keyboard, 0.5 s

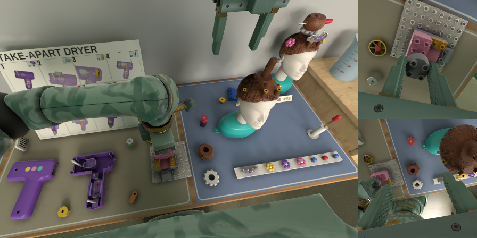R 116 194 305, 0 100 0, 99 0 16, 71. L -48 430 188, -1 100 0, 29 0 -96, 30. Base. Head -9 57. Camera 546, 0 84 54, 100 0 0

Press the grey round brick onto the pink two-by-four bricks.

L> a3 f12 x30
